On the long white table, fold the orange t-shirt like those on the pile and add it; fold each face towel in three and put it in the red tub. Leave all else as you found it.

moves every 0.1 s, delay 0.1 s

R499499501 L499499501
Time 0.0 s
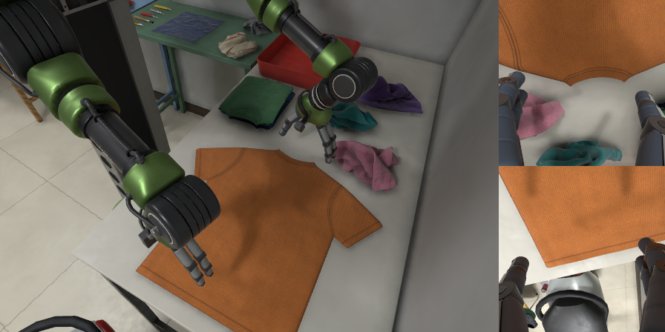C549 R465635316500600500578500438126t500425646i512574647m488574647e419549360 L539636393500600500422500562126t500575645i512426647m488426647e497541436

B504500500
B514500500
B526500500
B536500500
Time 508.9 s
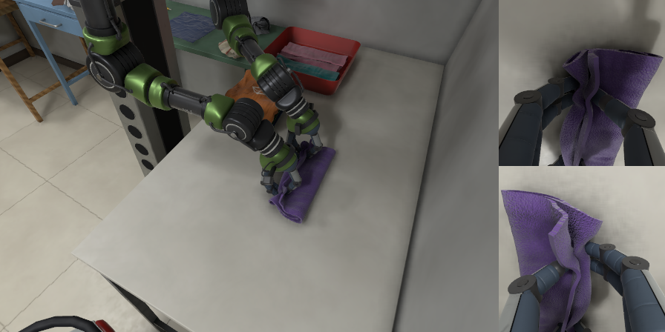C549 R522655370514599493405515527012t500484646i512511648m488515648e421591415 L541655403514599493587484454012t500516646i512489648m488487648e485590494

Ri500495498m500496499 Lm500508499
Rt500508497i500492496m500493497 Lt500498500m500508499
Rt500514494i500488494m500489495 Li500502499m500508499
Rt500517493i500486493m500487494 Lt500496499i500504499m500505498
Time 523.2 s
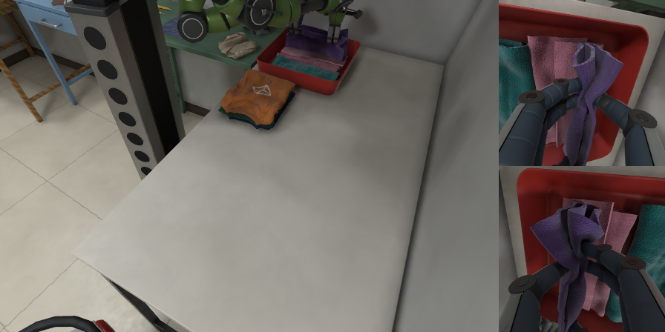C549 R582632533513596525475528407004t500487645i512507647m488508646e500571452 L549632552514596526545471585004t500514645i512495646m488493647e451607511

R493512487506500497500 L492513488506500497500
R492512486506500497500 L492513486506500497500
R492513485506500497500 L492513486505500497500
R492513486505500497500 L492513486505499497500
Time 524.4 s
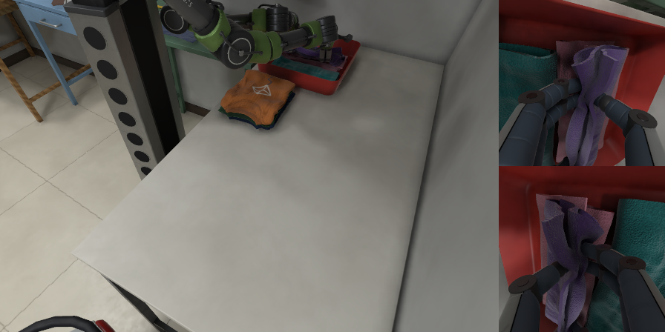C549 R576644522522588541478546414004t500486645i512507647m488508645e487590438 L543644541522588542541453578004t500515645i512495645m488493647e438604519

R495506491502499498500 L494506491
R496504493502499499500 L495504493502500499500
R497502495
R498501497501500500500
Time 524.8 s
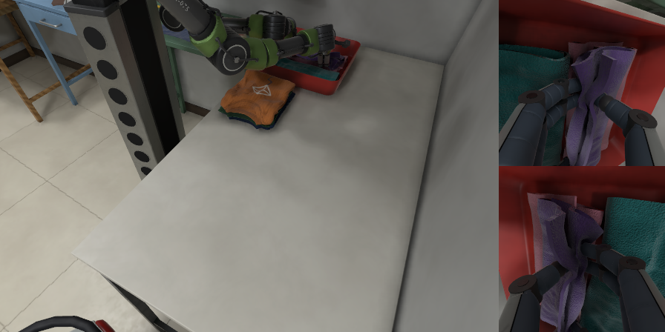C549 R574646519523587544479548415004t500486645i512506647m488508645e485592435 L541646538523587544540450577004t500515645i512495645m488493647e438603522

hold
hold
Li500507497m500510495
R499499499499500500500t500508496i500495497m500498498 L499499499499500500500t500493497i500501499m500504497
Rt500498499i500507500m500508501 Lt500502499i500490500m500492499
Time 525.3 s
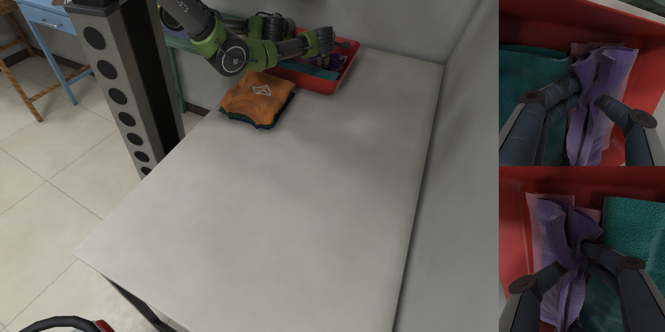C549 R574647519523587545479549415004t500486645i512506647m488508645e484593435 L541647537523587544541450577004t500515645i512495645m488493647e438603523

R498498499498501501500t500491500i500516500m500514501 L498499499498500501500t500509501i500483501m500485500
Rt500489500i500517500m500514501 L498498498t500510501i500483501m500485500
R497498498498501501500t500490501i500515500m500511501 L498498498498500501500t500510501i500487501m500487500
R498498497498500501500t500495500i500506500m500505500 L498498497498500501500t500504500i500494500m500494500
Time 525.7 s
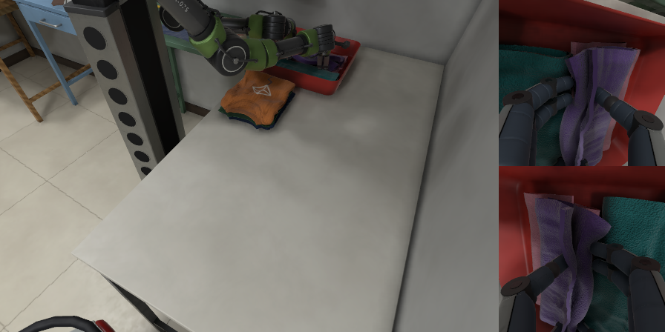C549 R574646518523588543478547415026t500478645i512520646m488521646e484593435 L541646537522588543541452577026t500522645i512480646m488480646e438603522

R498498497498500501500t500499500i500501500m500501500 L498498497497500501500t500501500i500499500m500499500
R498498497497500501500t500501500 L498498497497500501500
R497499496497500502500 L497499496497500501500
R496499495497500502500 L497499495497500502500
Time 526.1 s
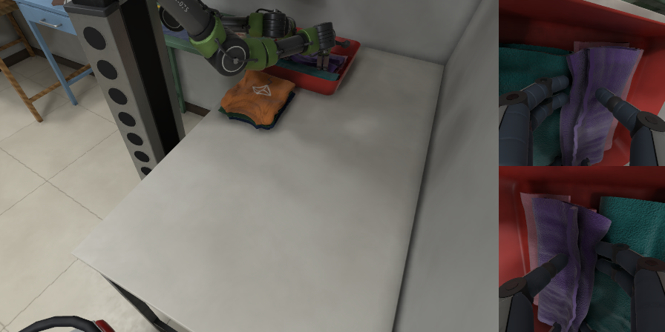C549 R574646517521589540477545413032t500475645i512524647m488524647e484593435 L540646536521589540542455579031t500525645i512477646m488477646e438603522

R496499494497500502500 L496499494497500502500
R495499493497500502500 L496499492497500502500
R495499492496500502500 L495499492496500502500
R495499491496500502500 L494499491
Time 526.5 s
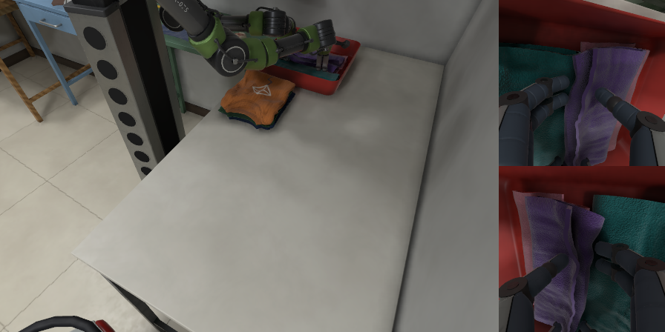C549 R572646516519591537476541412031t500476646i512524646m488524647e484593435 L539646534519591537542458580031t500525645i512477646m488477646e438603522

R494499491496500502500 L494499491496500502500
R495499491496500502500 L495499491496500502500
R495498492 L495499492496500502500
R495498492497500501500 L495499493497500502500
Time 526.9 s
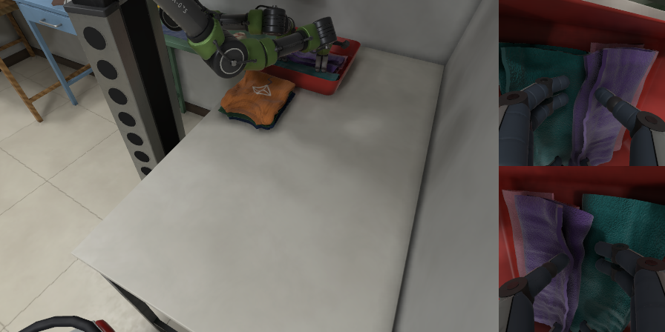C549 R571646513517593533476536410031t500476646i512524646m488524647e483594434 L538646531517593533543463582031t500525645i512477646m488477646e438603523

R495499493497500501500 L495499493497500501500
R495499493497500502500 L496499493497500501500
R495499494497500502500 L496499493497500501500
R496499494497500501500 L496498494497500501500
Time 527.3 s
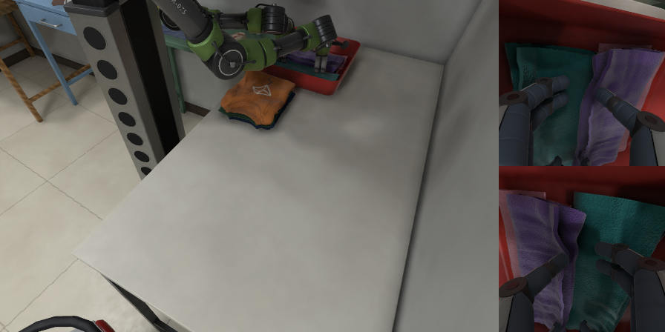C549 R570646511516594530475533409031t500476646i512524646m488524647e482594434 L537646529516594529544467583031t500525645i512477646m488477646e438603523

R497498495497500501500 L496498495498500501500
R497499495 L497499495498500501500
R497498496498500501500 L497499496498500501500
R497499496 L498499496
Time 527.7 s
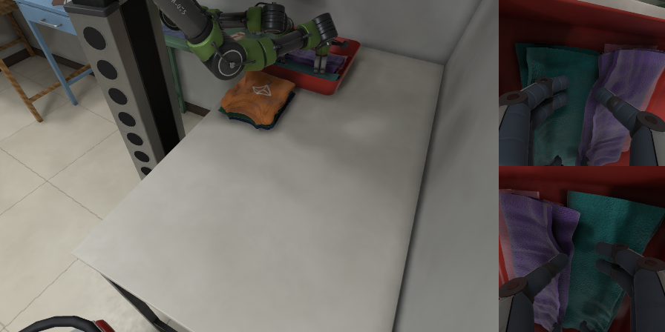C549 R569646509515595527475530408031t500476646i512524646m488524647e482594433 L536646528515595527544469584031t500525645i512477646m488477646e438603524

R497499497499500501500 L497499497499500501500
hold
hold
L499499499
hold
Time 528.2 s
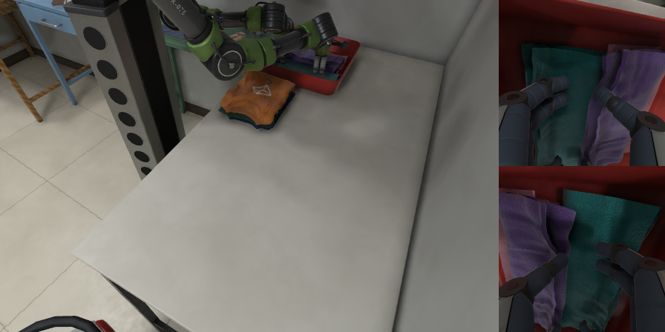C549 R568646508514596526474529408031t500476646i512524646m488524647e482595433 L535646527514596526545471585031t500525645i512477646m488477646e438603524

hold
R499495499499500500500 L499495499499500500500
R499490498497500501500 L498490498497499501500
R499484498496501502500 L498484499495499502500
R500480499494501503500 L498480500494499503500
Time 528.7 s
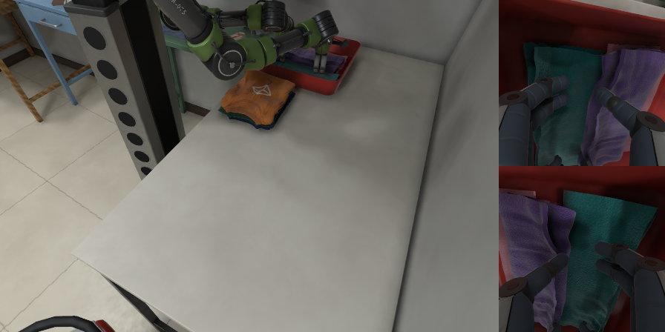C549 R568644508513596524474527407031t500476646i512524646m488524647e482594433 L535644526513596524544473585031t500525645i512477646m488477646e438603524

R502478501494502504500 L499477503493500504500
R506476503494503504500 L499476507493500504500
R509477506494505504500 L500478512493500504500
R512480508495505504500 L501480516493500503500
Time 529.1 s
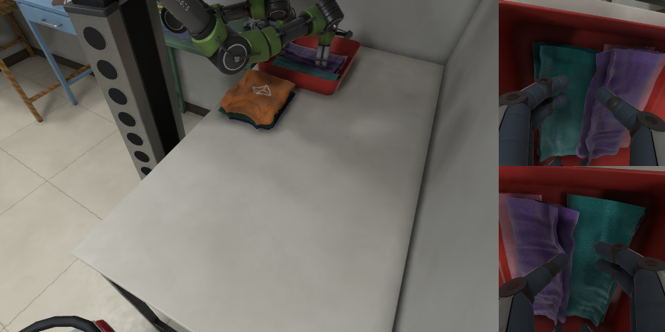C549 R570638508510598518471520406031t500476646i512524646m488524647e485592436 L535637528509598516545481587031t500525645i512477646m488477646e439604520

R513483510495505504500 L503484519493500503500
R514486511496505503500 L504487520494500503500
R513490511496505503500 L504491518495500503500
R511493509497504502500 L503494515
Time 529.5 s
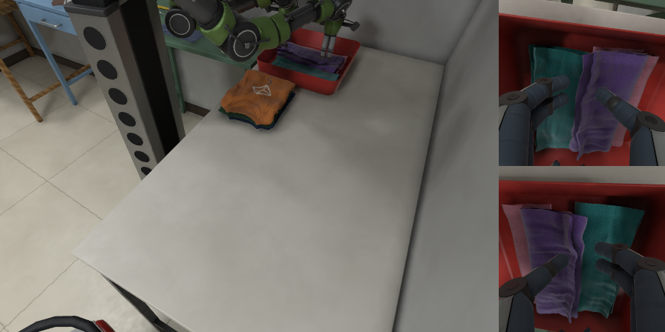C549 R574633511506599512465513407031t500476646i512524646m488524647e491586441 L536632533505600509546490588031t500525645i512477646m488477646e442605515

R507495506 L501496509498500501500
hold
L499498501
hold
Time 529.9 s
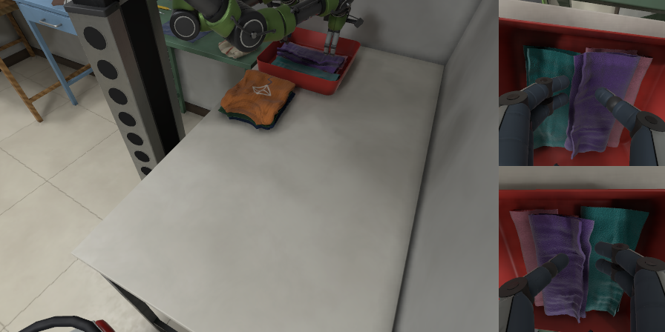C549 R577631514505599509462510408031t500476646i512524646m488524647e495581444 L537631537504600506546493589031t500525645i512477646m488477646e446606512

hold
hold
R500501498499500500500 L498501499
R501502497 L497502499499500501500
R502504495498500501500 L495504498498500501500
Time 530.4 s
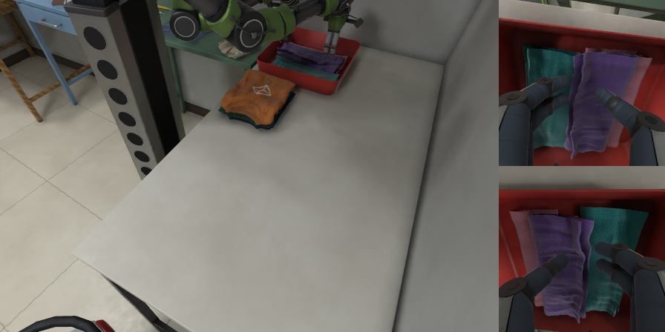C549 R577631513505599509462510408031t500476646i512524646m488524647e495581444 L537631537504600506546493589031t500525645i512477646m488477646e446606512

R502505494498500501500 L494505498498500502500
R503505494498500501500 L494506498498501501500
R503505494498500501500 L494506498498501501500
R502505495498500501500 L494505498498501501500
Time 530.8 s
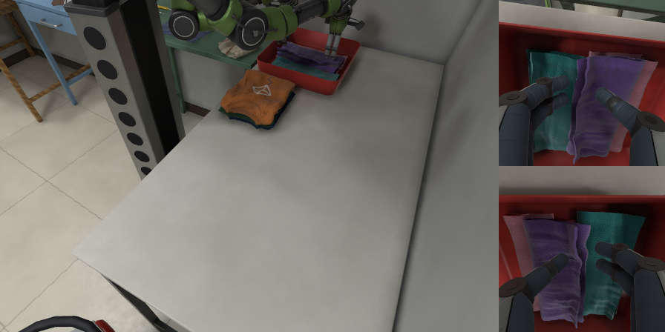C549 R578633512504600507462508408031t500476646i512524646m488524647e496580445 L535633536502600504546496589031t500525645i512477646m488477646e445606512

R501504496498500501500 L495504499498500501500
R500503497 L496502499
hold
hold
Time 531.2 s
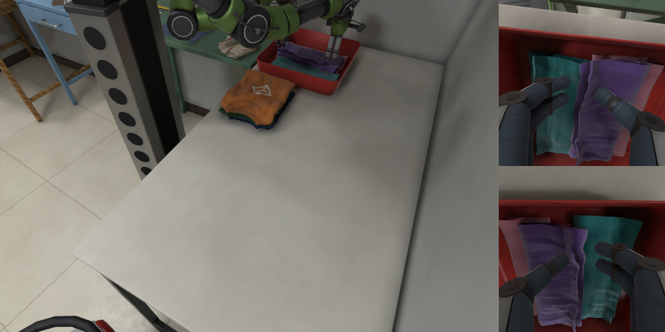C549 R579635511502600505462505408031t500476646i512524646m488524647e498578445 L534635536501600502547498588031t500525645i512477646m488477646e444605511

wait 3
L499500499
R499500499
L499501499
R499501499 L499501500
R499501499e500503501 L499502500e502504500
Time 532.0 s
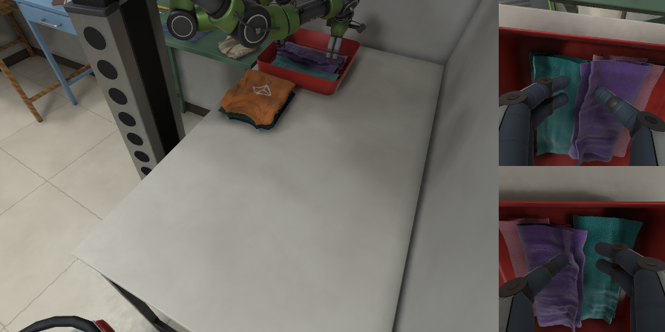C549 R579635510502600505462505408031t500476646i512524646m488524647e498578445 L534635536501600502547498588031t500525645i512477646m488477646e443605511

R499502500e500504501 L499502500e502505500
R499503500e500505501 L499503499e502506500
R499503500e500504501 L499503499e502505500
R499503499e500504501 L499504499e501505500
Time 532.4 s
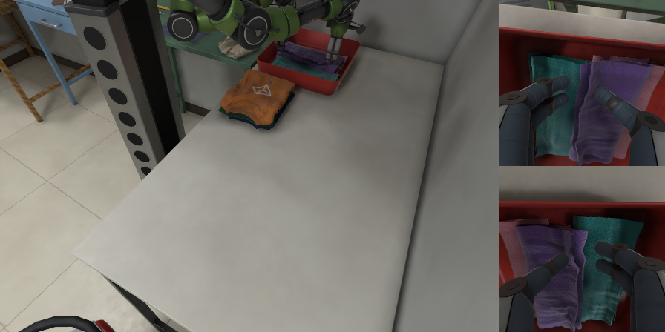C549 R579636511503600505462505408031t500476646i512524646m488524647e498579445 L534636536501600502546498589031t500525645i512477646m488477646e443607511

R498504499e500504500 L499504499e501505500
R498504499e500504500 L499504499e501505500
R498505499e500505501 L499505499e501506500
R499505499e501505501 L499505500e501506500
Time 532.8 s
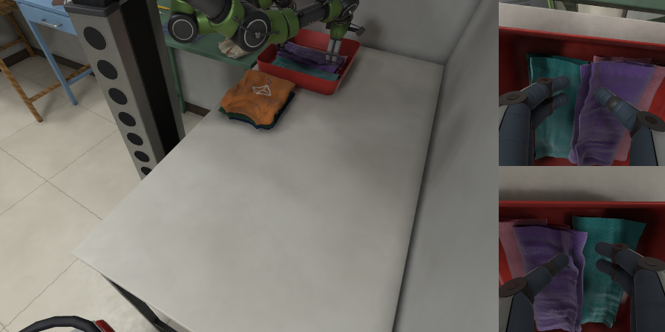C549 R579638510502600505462505408031t500476646i512524646m488524647e498581445 L534638536501600502547498589031t500525645i512477646m488477646e443608511

R499505499e501505501 L499505500e501507500
R499505499e501505501 L499505500e501507500
R499505500e501506501 L499506499e501507500
R499506500e500506501 L498506499e501507500
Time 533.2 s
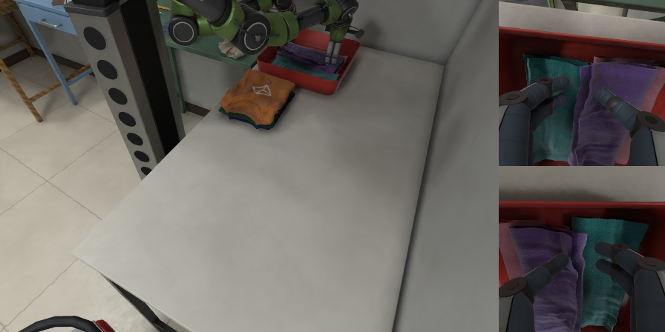C549 R579640510502600505462505408031t500476646i512524646m488524647e498583445 L534640536501600502547498589031t500525645i512477646m488477646e444610511

R499506500e500506501 L498506499e501507500
R499506499e500506500 L498506499e501507500
R499506499e500506500 L499506500e501507500
R499506499e500507500 L499506500e501507500
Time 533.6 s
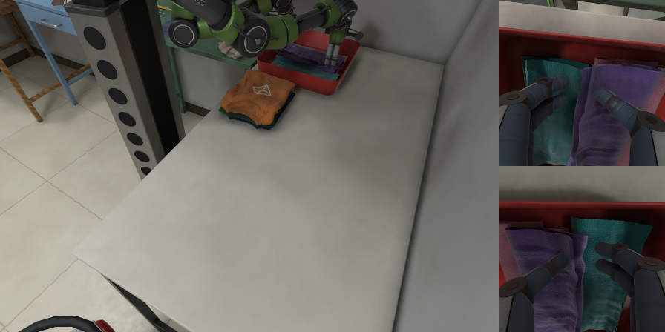C549 R579642511502600505462505408031t500476646i512524646m488524647e498585445 L534642536501600502547498589031t500525645i512477646m488477646e443612511

R499506499e500507501 L499506500e501507500
R498506499e500507501 L499506499e501508500
R498506499e500506501 L499506499e501507500
R498506500e500506501 L499506499e501507500
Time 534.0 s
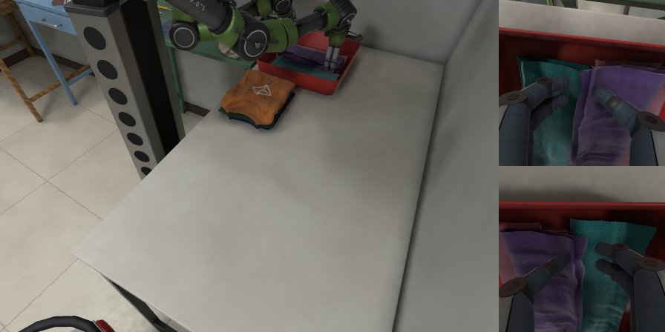C549 R579644510502600505462505408031t500476646i512524646m488524647e498587445 L534644536501600502547498589031t500525645i512477646m488477646e443615511

R499506500e501505501 L499506499e501507500
R499505500e501505501 L499506499e501507500
R499505499e501505501 L499506500e501507500
R499505499e500505500 L499505500e501506500
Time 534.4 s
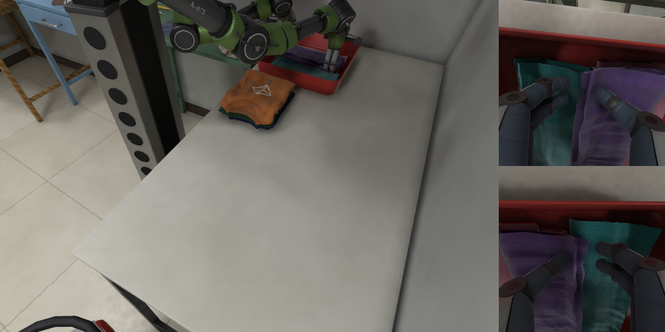C549 R579647511502600505462505408031t500476646i512524646m488524647e498590445 L534646536501600502547498588031t500525645i512477646m488477646e443617511

R499505499e500505500 L499505500e501506500
R499504499e500504500 L499504499e501505500
R499504499e500504501 L499504499e501505500
R499503499e500504501 L499504499e501505500
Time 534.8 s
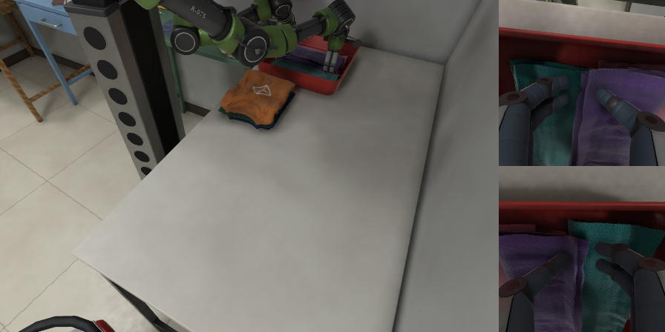C549 R579648510502600505462505408031t500476646i512524646m488524647e498592445 L534648536501600502547498589031t500525645i512477646m488477646e443619511

R499503499e500503501 Le501505500
R499502500e500503501 L499503500
R499502500 L499502500
R499502500 L499502500
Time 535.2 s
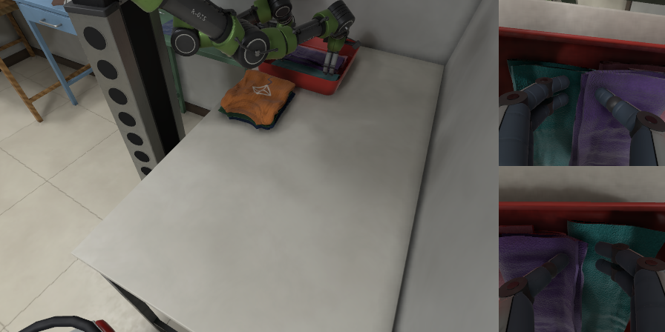C549 R579650510502600505462505408031t500476646i512524646m488524647e498593445 L534649536501600502547498589031t500524645i512477646m488477646e444620511

L499502499
hold
R499500499
hold
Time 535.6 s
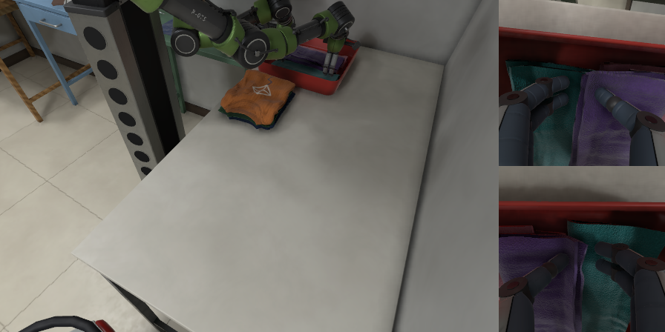C549 R579650511502600505462505408031t500476646i512524646m488524647e498593445 L534650536501600502547498589031t500524645i512477646m488477646e443620511

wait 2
R499495500 L499496500
R499489500e500491501 L499490500t500500501e501492500
R499480500e500482501 L499481500e501483500
R498473499e500475500 L499473499e501475500
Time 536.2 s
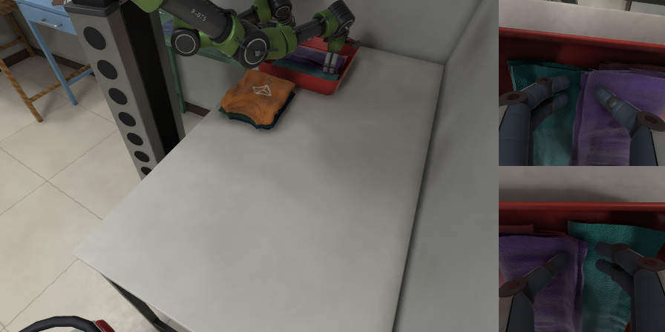C549 R579649511502600505462505408031t500476646i512524646m488524647e498593445 L534648536501600502547498589031t500524646i512477646m488477646e444620511

R498466499e500472500 L498467499e503473500
R498467499e500472500 L498467499t500500499e503473500
R499469499e501472501 L499469499e502473500
R499472499e501471501 L499472499e502473500
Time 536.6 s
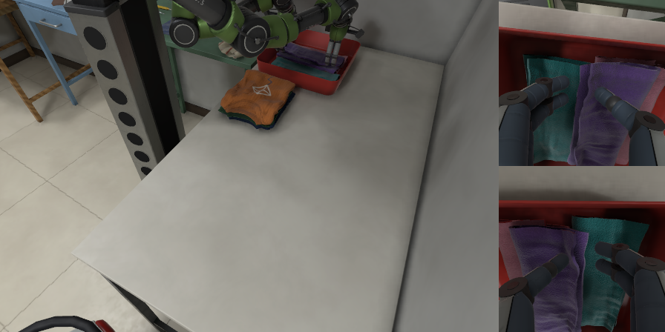C549 R579638510503600505462505408031t500476646i512524646m488524647e498585445 L534638536501600502546498589031t500524646i512477646m488477646e444612511

R499472499e501471501 L499472500e501473500
R499471500e501472501 L499472500e501473500
R499472500e500472501 L499473500e501473500
R499473500e500472501 L499473499e501473500
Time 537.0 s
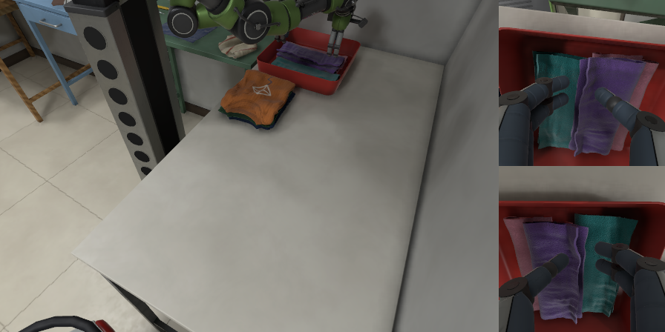C549 R579630510502600505462505408031t500476646i512524646m488524647e498576445 L534630536501600502547498589031t500524645i512477646m488477646e444603511

R499472499e500472500 L499472499e501473500
R499472499e500472500 L499472499e501473500
R499472499e500472500 L499472499e501473500
R498473499e500472500 L499473499e501473500
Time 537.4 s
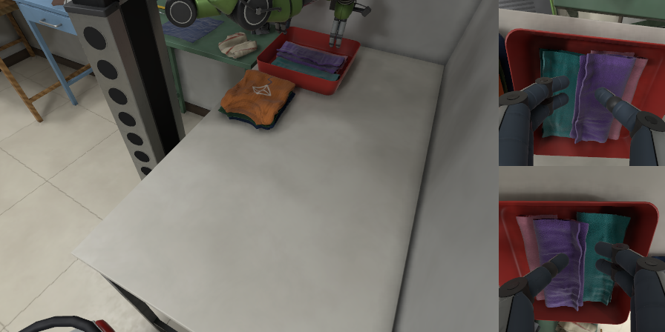C549 R579621511503600505462505408031t500476646i512524646m488524647e498567445 L534621536501600502547498589031t500524645i512477646m488477646e444594511

R498473499e500472501 L498473499e501473500
R498475499e500472501 L498475500e500473500
R499480499e501473501 L498480500e498474500
R499488499e501481501 Le499482500
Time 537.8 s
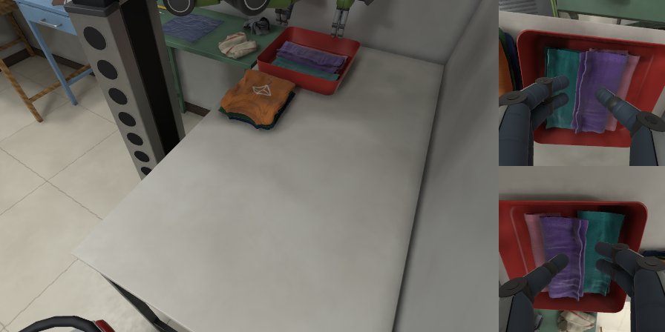C549 R579612510502600505462505408031t500476646i512524646m488524647e498558445 L534612536501600502547498589031t500524645i512477646m488477646e444585511

hold
L499498499
hold
hold
R497497495500501500500t500493500i500507500m500507500 L500497497500501500500t500507500i500493500m500493500
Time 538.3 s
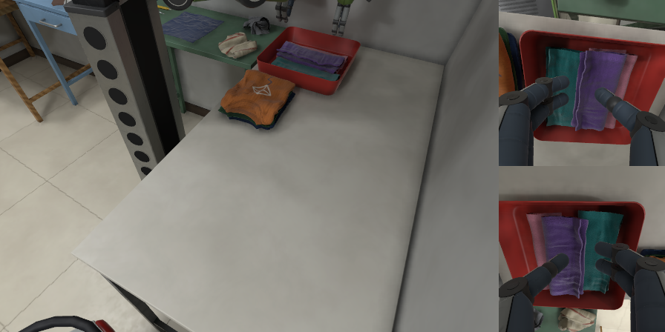C549 R579611510502600505462505408031t500476646i512524646m488524647e498554445 L534611536501600502547498589031t500524645i512477646m488477646e443581511

R496495491499502500500t500485500i500515500m500515500 L500496496500502500500t500516500i500484500m500484500
R494494486499503500500t500477500i500523500m500523500 L501495494500503500500t500523500i500477500m500477500
R494493483499503500500t500473500i500527500m500527500 L501494493500503500500t500527500i500473500m500473500
R493492480499504501500t500472500i500528500m500528500 L502494491500503500500t500527500i500472500m500472500
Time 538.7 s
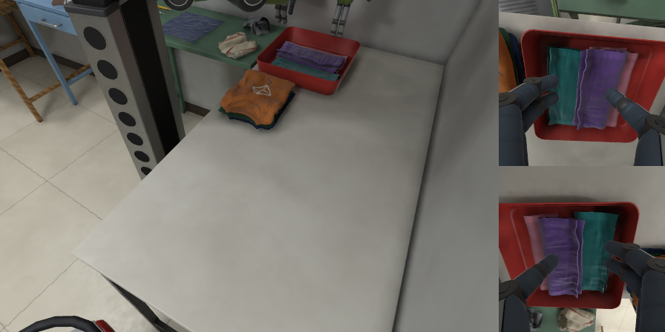C549 R578610508503600504460505409063t500459646i512539647m488540647e497556444 L535610535501600502548498587064t500541646i512461647m488461647e444581511

R493491477499504501500t500472500i500528500m500528500 L502493490499504500500t500527500i500472500m500471500
R492490474499505501500t500479499i500521499m500521499 L503493489499505500500t500519500i500483500m500483500
R491490471499506501500 L503492488499505500500t500511500i500488499m500488499
R489489469499506501500i500505499m500505499 L504491486500506500500t500506499i500494499m500495499
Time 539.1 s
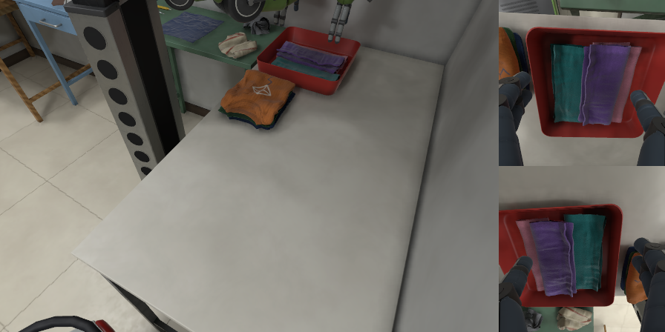C549 R576607500502600503455503411126t500428646i512571647m488571647e494560440 L536608532501600501552499585123t500571646i512431647m488431647e445581512

R488489466498507501500i500502500m500502500 L504490485500506500500t500503500
R487488463498507501500 L504490484500507500500i500498500m500498500
R485488462498508501500 L504490484499507500500
R484489461499508501500 L504490483499508500500
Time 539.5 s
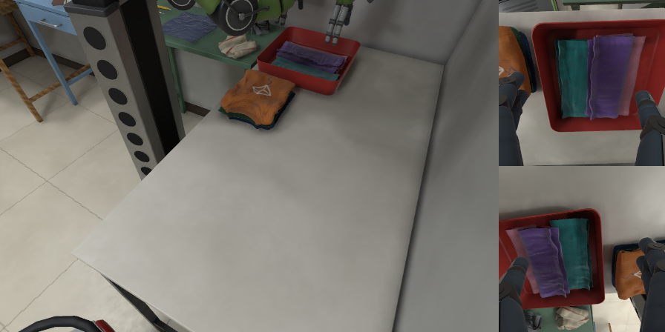C549 R573604490501600501449502414126t500425645i512574646m488574646e489565435 L538605527501600501558499581126t500575646i512426646m488426646e447582514

R483490460499508501500 L504490483499508500500
R481491461499508501500 L503491482500508500500
R480492461499509500500 L503491483500507500500
R479492461499509500500 L503492483500507500500
